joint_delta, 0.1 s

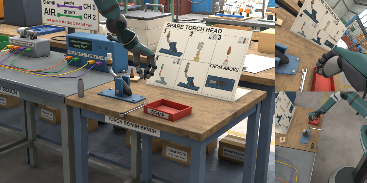R joints 43 65 88 -11 -4, 536 -418 123, -2 -4 -100, 77 -64 1, 5, tips 16 38 124, 24 56 125, 6 59 125. Torso joints 835. Base. Camera -988 -1070 582, 87 39 -30, 41 -91 1

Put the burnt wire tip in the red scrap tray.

R538546438514491495t499509497i499497499m500493497 B500500500
